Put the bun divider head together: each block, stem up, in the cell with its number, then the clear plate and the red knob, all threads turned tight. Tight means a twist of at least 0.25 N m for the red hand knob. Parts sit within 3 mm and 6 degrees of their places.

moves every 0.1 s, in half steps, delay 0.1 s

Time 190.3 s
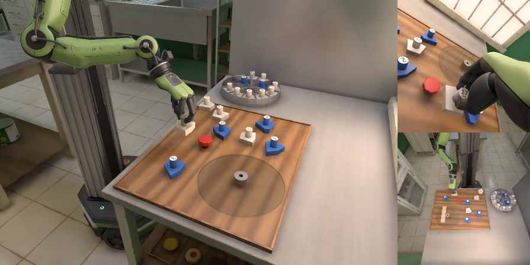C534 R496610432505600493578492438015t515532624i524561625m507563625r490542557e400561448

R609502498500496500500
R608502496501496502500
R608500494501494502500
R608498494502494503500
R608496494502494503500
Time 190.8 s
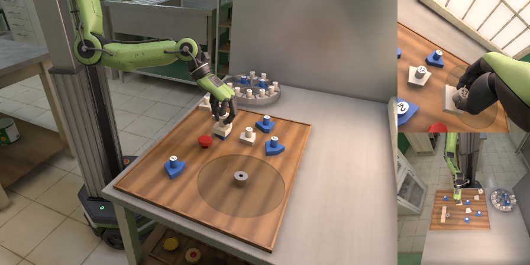C534 R525611431502600494581495442015t515532624i524561625m507563625r490543556e430565458

R607496495502494503500
R605500496504494502500
R593502496504494502500
R575504498504494502500
R545504499
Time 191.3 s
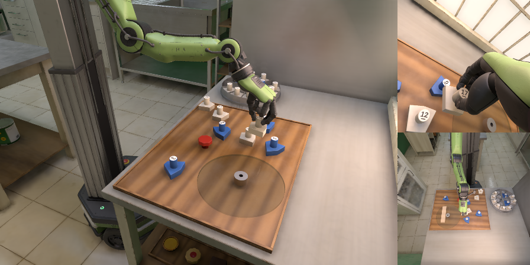C534 R551611430499600498585500447015t515532624i524561625m507563625r490543556e459555462

R517502501500498500500
hold
hold
R499500498
hold
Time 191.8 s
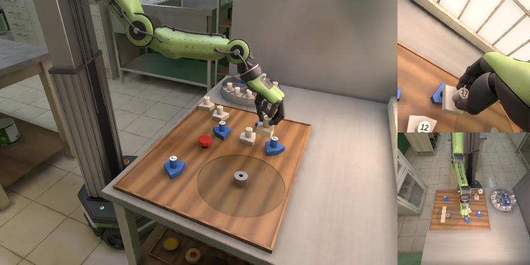C534 R553611430499600498585500447015t515532624i524561625m507563625r490543556e462553462

hold
B500500503
B500500511
B500500523
R502500503 B500500536
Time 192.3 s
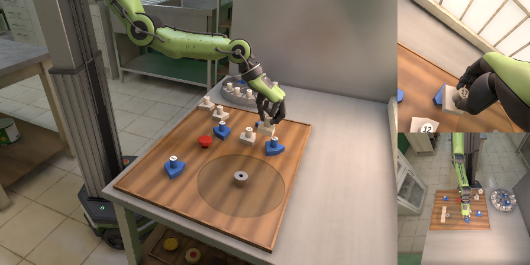C534 R557611435499600498587500450015t515532624i524561625m507563625r490543556e464553464

B500500548
B500500558
R499498503 B500500565
R499498503500500500500 B500500571
Rt503516495 B500500575
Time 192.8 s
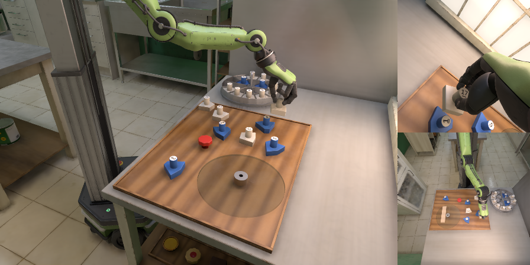C534 R575611471500600498595500470015t515532624i524561625m507563625r490543556e479553480

B500500578
B500500578
B500500576
B500500573
B500500567
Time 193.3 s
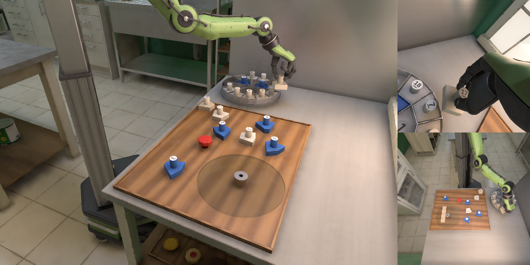C534 R586611523500600498600500498015t516532624i524561625m507562625r490543556e491553504

B500500558
B500500549
B500500538
R499500498 B500500526
R501500497 B500500514
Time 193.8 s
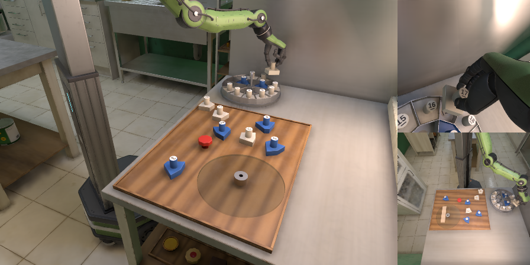C534 R585611554500600498599500515015t516532624i524561625m507562624r490543556e495553519

R501500497
hold
hold
hold
hold
R499508472499502496500
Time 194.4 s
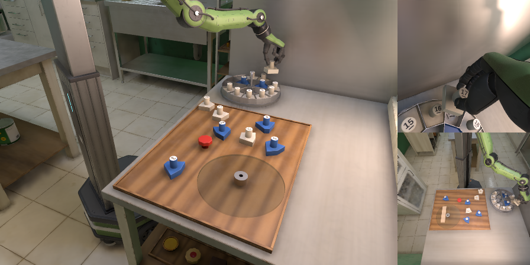C534 R585611555500600498599500516015t516532624i524561625m507562624r490543556e495553520

R499518448497504492500
R499534455499504496500
R500542481
R501530497
R501510502502500499500
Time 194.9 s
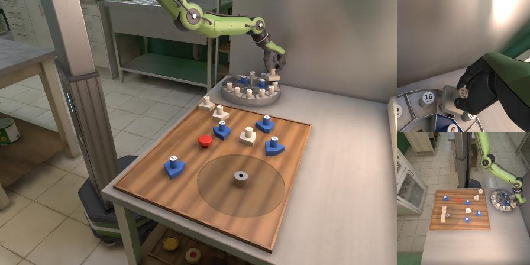C534 R585619547503600498599497514015t516532624i524561625m507562624r490543556e494555515

hold
hold
R499498498500500500500
hold
R501502502
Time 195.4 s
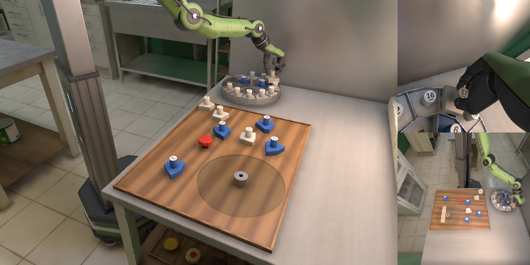C534 R585619547504600498599496513015t516532624i524561625m507562624r490543556e494555515

R501506502
R500510500
R500514500
R500518500
R500524500501500502500
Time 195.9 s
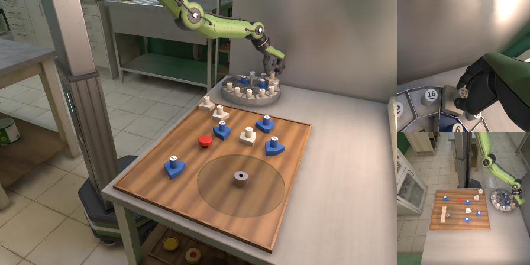C534 R586622547504600499599496514015t516532624i524561625m507562624r490543556e495554516

R500528500
R500524500
R500516500
R500508500
hold
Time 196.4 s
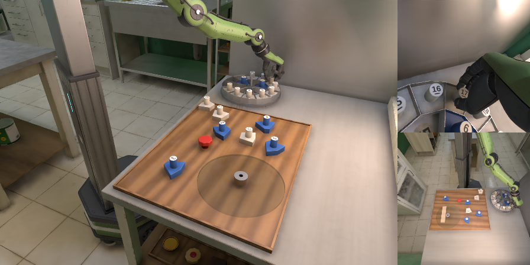C534 R586628547503600499599497514015t516532624i524561625m507562625r490543556e497552519

R498500501500500500500t501516495
hold
hold
Rt501508498i499496499m500497499
Rt501500500i500500501m500499500
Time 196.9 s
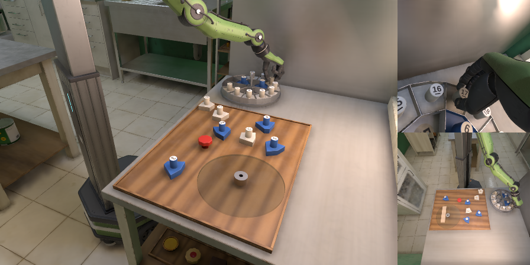C534 R586628547503600499599497514015t516532624i524561625m507563625r490543556e497552519

Rt500498500i500501500m500501500
Rt500497500i500502500m500503500
Rt500497500i500504499m500504500
Rt500497500
Ri500504500r500499502
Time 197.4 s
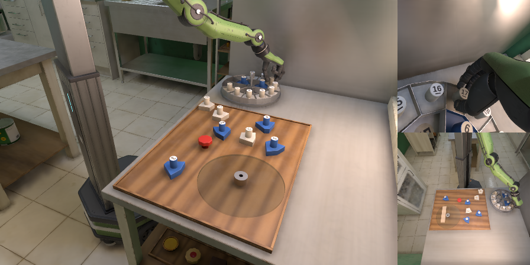C534 R586628547503600499599497514024t516528624i525566625m507567625r490543556e497552519

Rt499498500r500499505
R500488500i499501500r500498506
R501466497499500498500m500501500r500499506
R496452483496498493500r500499505
R485452462495494484500
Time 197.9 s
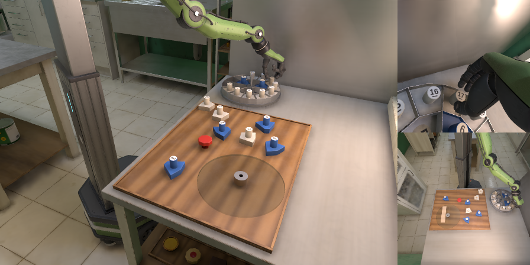C534 R586622546505600498599495514028t515526624i524568625m507568625r490540564e494555515

R472462439493490478500
R459474419492488477500r500500501
R450484409492488477500
R447490405493486478500
R446496404493484478500
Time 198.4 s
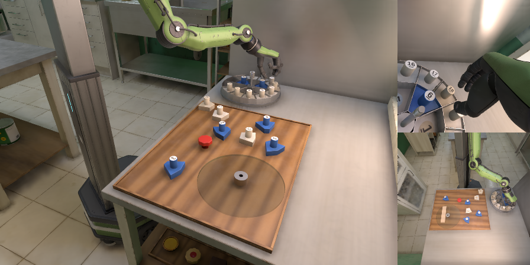C534 R576615524526596492594476525028t515526624i524568625m507568625r490540566e476563487

R446498406493482483500
R446502406494480487500
R446504406495476489500
R445504405496472493500
R445504405493468497500
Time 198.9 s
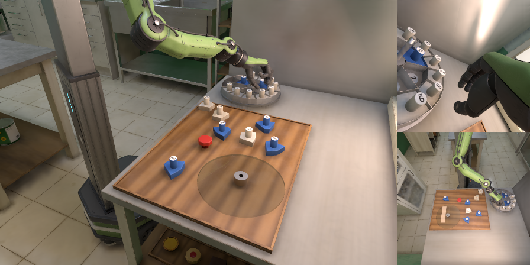C534 R562615499539592494583467545028t515526624i524568625m507568625r490540566e464550456

R446506404494468502500
R447508405494468506500
R447506405494468509500
R447504405493468512500
R447502405493468512500
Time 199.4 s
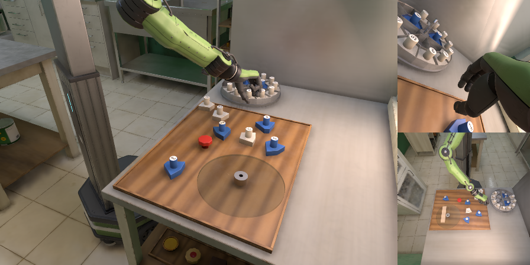C534 R547617474534594500567475570028t515526624i524568625m507568625r490540566e465528439

R444502407493470512500
R442502409493474512500
R440500412493476512500
R437500415494478509500
R434500417493480507500
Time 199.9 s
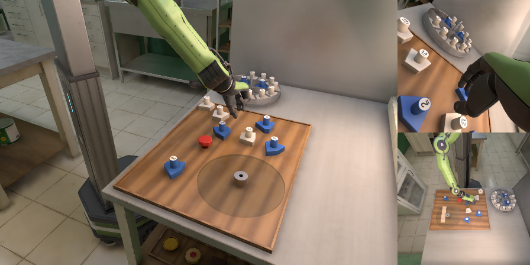C534 R531618449525597502549485586028t515526624i524568625m507568625r490540566e466517434

R430502422493482504500
R425502422493484504500
R421502427494486502500
R418502429494486502500
R416500431493488500500
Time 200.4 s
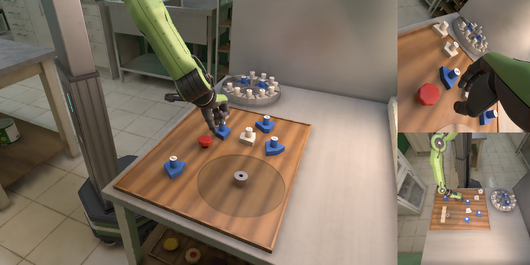C534 R511618429522598500536492593028t515526624i524568625m507568625r490540566e460516432

R416500433493488500500
R413498437492490498500
R412496438492490496500
R417494442492492496500
R429492451492494496500
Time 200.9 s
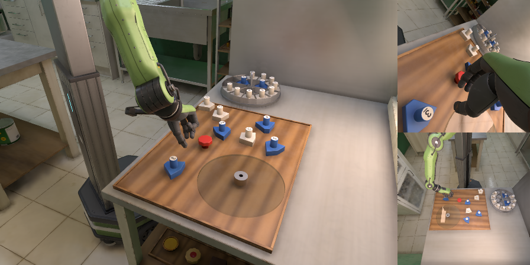C534 R488617411525597496527497596028t515526624i524568625m507568625r490540566e450518430

R453492464493494497500
R479496483
R496500498
hold
hold
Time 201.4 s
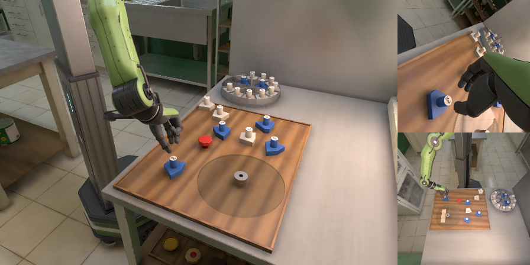C534 R482616407527596494525500597028t515526624i524568625m507568625r490540566e448518430

hold
R500520500492502496500t500497500i500503500m500503500
R500540500485502491500
R498548501481502489500t500497500i500503500
R498546501482502490500
R499540503486504493500
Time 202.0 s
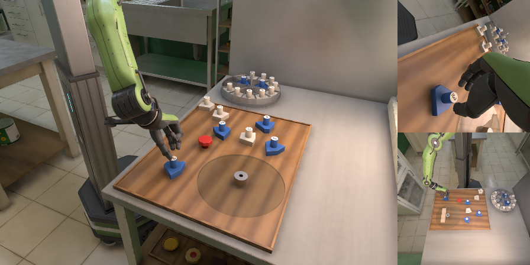C534 R482624406532593483526508596034t515523624i524571625m507571625r490540566e444522432

R499530503489506495500
R500516500
R500506500
hold
hold
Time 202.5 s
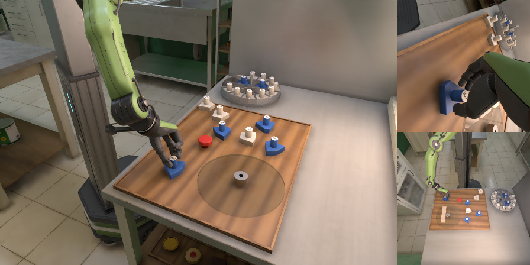C534 R482630406535591476529514595035t515522624i524571625m507571625r490540566e443525433

Rt500504500i500496500m500496500
Rt500508500i500492500m500492500
Rt500505499i500498499m500498499r500500499
Rt500501500i500497500m500498500r499500500
Rt500502500i500496500m500496500r500500501
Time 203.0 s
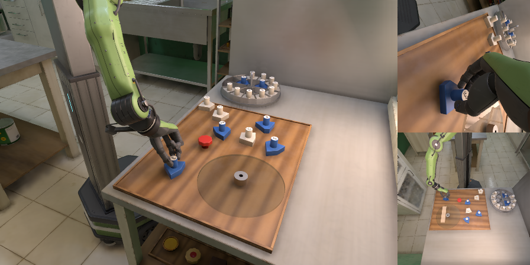C534 R482630406534591476529513595024t515528624i524567625m507567625r490540566e443525433

Rt500502501i500497501m500496501r500500501
Rt500503500i500496500m500496500
Ri500498499m500499499r500500499
Rt501509497i499496498m499496498r500500498
Rt501515495i499494498m499494497r500500497
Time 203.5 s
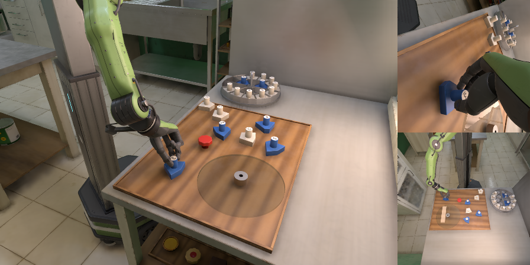C534 R482630406534591476529513595018t515530624i524563625m506563625r490540566e443525433

R500496500t501516495i499493498m499493497r500500497
R502474496509500506500i499491498m500492497r500500497
R506448494519500511500r500500497
R514430493526502514500r500500497
R529424497530506514500r500500497
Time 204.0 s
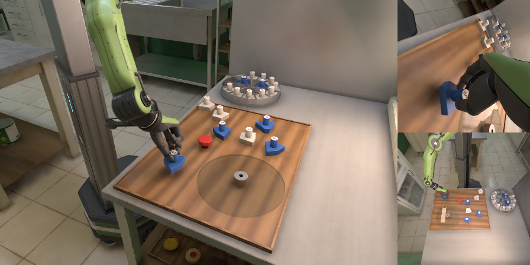C534 R483621406528595487529504596016t515531624i524562625m506562625r490540561e447520431

R562438507526514514500
R592458521517520515500r500501497
R606476531511526517500
R607484535507528514500
R606490541506530513500r500501499
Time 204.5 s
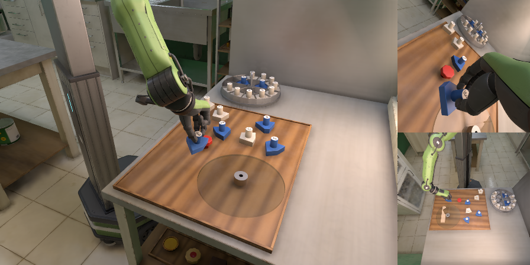C534 R506610411513599499547495588016t515531624i524562625m506562625r490541557e461515432

R603492545505532511500
R601494548503534508500
R596496552502534506500r500501499
R592498557503536505500
R584500559504538502500
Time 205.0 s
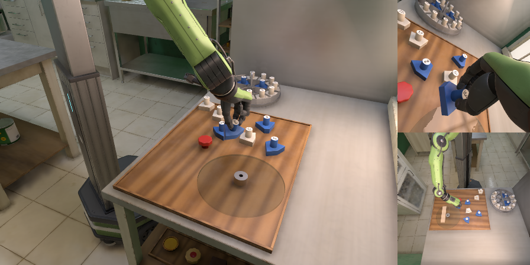C534 R532609425504600500572497569016t515531624i524562625m506562625r490543556e472511434

R576502560503538501500
R567502559503538498500
R559502557504538495500
R548504555503538493500
R540504553503538493500
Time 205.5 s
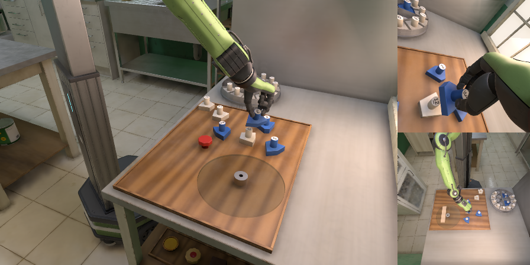C534 R549609441506600501592494539016t515531624i524562625m506562625r490543555e476510435

R532502553504538492500
R526500550504536492500
R521500546503536491500
R514500543503538491500
R509498542504538492500
